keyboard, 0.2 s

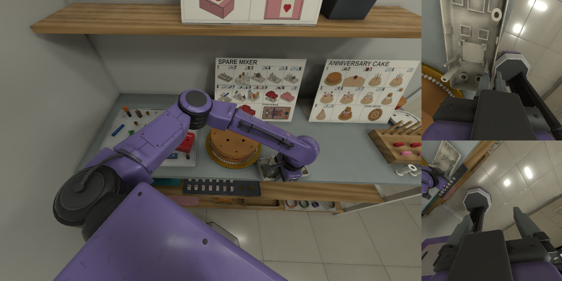R 424 251 13, 0 100 0, 86 0 -52, 94. L 271 588 231, 1 100 0, 10 0 -99, 14. Base. Head 31 55. Camera 626, 0 82 57, 100 0 0

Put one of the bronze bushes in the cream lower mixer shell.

L> a3 r36 w2
